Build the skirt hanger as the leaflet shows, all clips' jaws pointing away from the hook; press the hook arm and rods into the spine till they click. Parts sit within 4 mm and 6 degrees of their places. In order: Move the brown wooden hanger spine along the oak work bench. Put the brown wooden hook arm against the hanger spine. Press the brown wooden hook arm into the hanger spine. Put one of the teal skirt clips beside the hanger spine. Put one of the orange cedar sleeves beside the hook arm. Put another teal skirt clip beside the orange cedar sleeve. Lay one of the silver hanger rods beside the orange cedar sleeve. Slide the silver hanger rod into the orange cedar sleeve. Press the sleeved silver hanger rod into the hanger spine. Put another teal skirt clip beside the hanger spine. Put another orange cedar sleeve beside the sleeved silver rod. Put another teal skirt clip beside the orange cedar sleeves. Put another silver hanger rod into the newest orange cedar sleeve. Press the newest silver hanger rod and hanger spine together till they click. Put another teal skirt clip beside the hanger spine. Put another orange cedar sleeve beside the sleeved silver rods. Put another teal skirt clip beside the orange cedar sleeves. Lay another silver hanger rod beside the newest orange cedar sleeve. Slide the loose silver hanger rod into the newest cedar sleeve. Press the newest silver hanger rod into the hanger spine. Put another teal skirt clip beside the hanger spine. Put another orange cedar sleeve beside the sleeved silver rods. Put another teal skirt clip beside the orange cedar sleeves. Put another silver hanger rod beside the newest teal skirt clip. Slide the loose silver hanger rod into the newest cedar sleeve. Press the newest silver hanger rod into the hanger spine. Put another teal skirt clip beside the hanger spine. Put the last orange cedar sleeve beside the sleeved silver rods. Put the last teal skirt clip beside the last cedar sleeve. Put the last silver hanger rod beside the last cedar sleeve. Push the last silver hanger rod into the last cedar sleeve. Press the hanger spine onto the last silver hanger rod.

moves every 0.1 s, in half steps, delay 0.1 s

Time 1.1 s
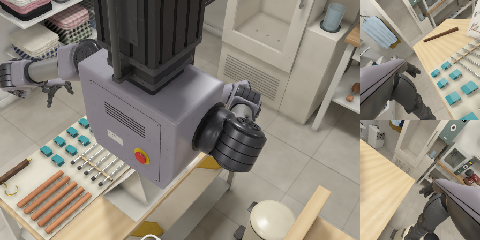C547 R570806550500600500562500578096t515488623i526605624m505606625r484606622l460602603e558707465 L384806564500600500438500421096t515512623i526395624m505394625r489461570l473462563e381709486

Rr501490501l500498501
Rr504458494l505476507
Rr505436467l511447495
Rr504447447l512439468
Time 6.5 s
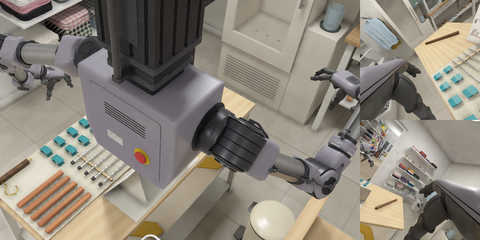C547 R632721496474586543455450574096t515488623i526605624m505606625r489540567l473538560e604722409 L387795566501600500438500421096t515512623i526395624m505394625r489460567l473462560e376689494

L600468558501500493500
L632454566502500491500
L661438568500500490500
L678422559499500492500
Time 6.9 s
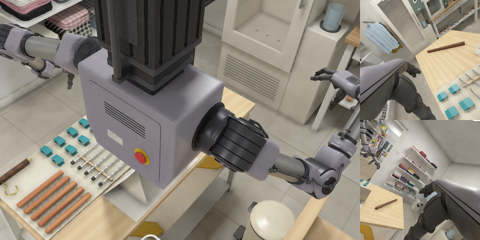C547 R632721497474586543455450574096t515488623i526605624m505606625r489540567l473538560e604722409 L410787578506600501438504421096t515512623i526395624m505394625r489460567l473462560e379686501

L689410543499500492500
L694400521499500492500
L691392496497502495500
L675392472
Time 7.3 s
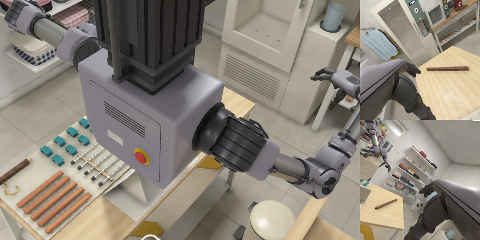C547 R632721497474586543455450574096t515488623i526605624m505606625r489540567l473538560e604722409 L457763586512599499438506421096t515512623i526395624m505394625r489460567l473462560e391669520

L657396449497502500500
L635402429499502504500
L607414422499500507500
L578428419501500508500
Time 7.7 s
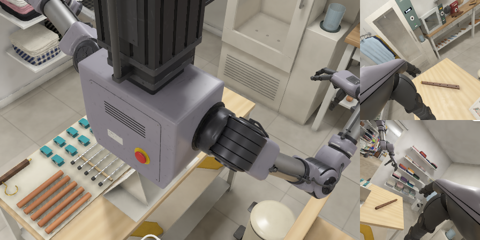C547 R632721497474586543455450574096t515488623i526605624m505606625r489540567l473538560e604722409 L485744574509600498438504422096t515512623i526395624m505394625r489460567l473462560e399656527

L556440424502500510500
L539454433501500508500
L523468449502500507500
L513478462
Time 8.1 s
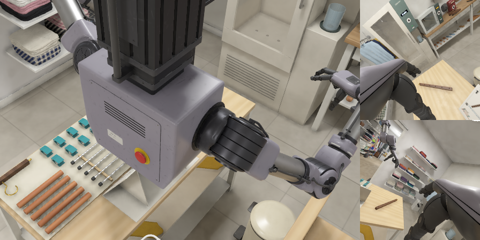C547 R632721497474586543455450574096t515488623i526605624m505606625r489540567l473538560e604722409 L496732559502600499438501421096t515512623i526395624m505394625r489460567l473462560e409641529

L506488479500500503500
hold
hold
hold
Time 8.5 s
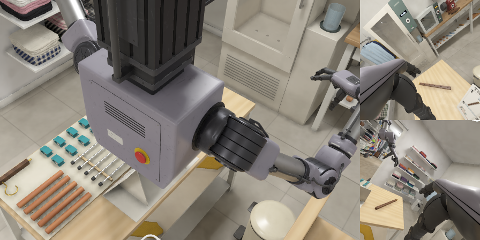C547 R632721497474586543455450574096t515488623i526605624m505606625r489540567l473538560e604722409 L497729555500600500438500421096t515512623i526395624m505394625r489460567l473462560e412637529

L500502500
R500506500e502508501 L500506500e498510499
R500516500e502518501 L500516500e497520497
R500526500e502528501 L500528500e498530499
R500536500e500536500 L500536500e500536500
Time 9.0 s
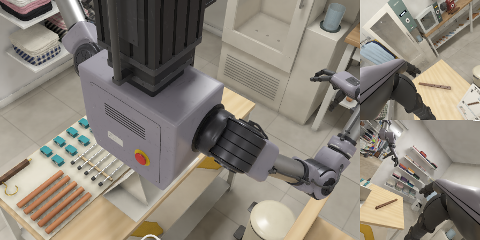C547 R632723497474586543455450574096t515488623i526605624m505606625r489540567l473538560e604724409 L497731555500600500438500421096t515512623i526395624m505394625r489460567l473462560e411639529

R500546500e498542499 L500544500e502542501
R500554500e497546500 L500554500e505546504
R500550500e497546500 L500552500e503546503
R500546500e498544499 L500546500e502544501
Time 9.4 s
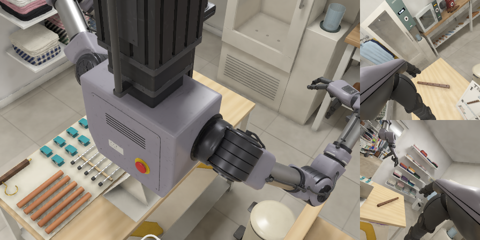C547 R632734497473586543455450574096t515488623i526605624m505606625r489540567l473538560e604735409 L497743555500600500438500421096t515512623i526395624m505394625r489460567l473462560e412651530

R500544500e500542500 L500544500e500544500
R500540500e500540500 L500538500e498542499
R500538500e500540500 L500538500e498540499
R500540500e500540500 L500542500e500542500
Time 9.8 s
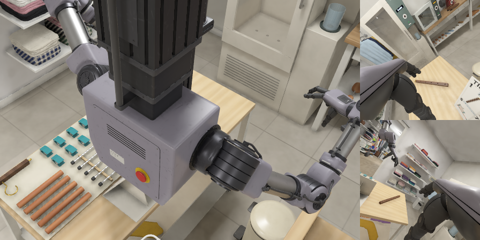C547 R632742497473586543455450574096t515488623i526605624m505606625r489540567l473538560e604742408 L497751555500600500438500421096t515512623i526395624m505394625r489460567l473462560e412658530

R500540500e500540500 L500540500e500542500
R500540500e500540500 L502538501e500540500
R500544500e500542500 L502544501e502542501
R500544500e500542500 L500544500e500544500
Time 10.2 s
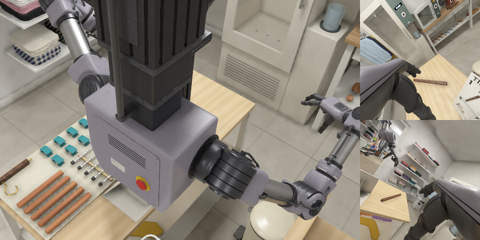C547 R632751497474586543455450574096t515488623i526605624m505606625r489540567l473538560e604751408 L497760555500600500438500421096t515512623i526395624m505394625r489460567l473462560e412667530

R500538500e500540500 L500538500e498542499
R500540500e500542500 L500540500e498544499
R500542500e500542500 L500542500e498544499
R500544500e500542500 L500544500e500544500
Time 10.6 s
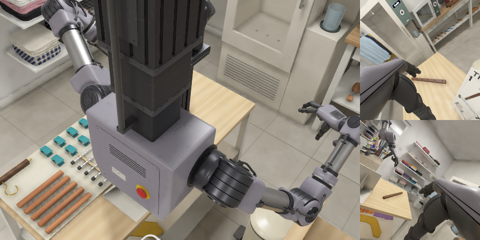C547 R632761497474586543455450574096t515488623i526605624m505606625r489540567l473538560e604761408 L497769555500600500438500421096t515512623i526395624m505394625r489460567l473462560e412676530

R500542500e500542500 L500542500e500542500
R500534500e502538501 L500534500e497540497
R500526500e503534503 L500526500e494536495
R500516500e502522501 L500516500e495524496
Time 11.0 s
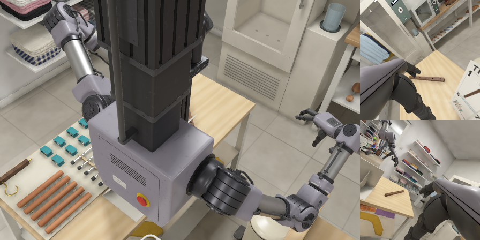C547 R632770497474586543455450574096t515488623i526605624m505606625r489540567l473538560e604770409 L497778555500600500438500421096t515512623i526395624m505394625r489460567l473462560e412685530

hold
hold
L500502500
hold
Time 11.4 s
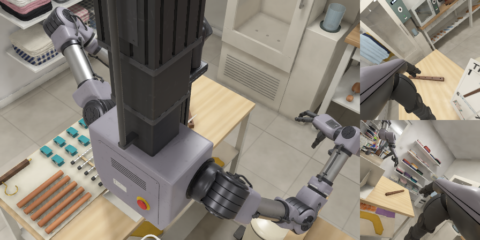C547 R632771497474586543455450574096t515488623i526605624m505606625r489540567l473538560e604773409 L497780555500600500438500421096t515512623i526395624m505394625r489460567l473462560e411688529

hold
E496501
E479503
E451507
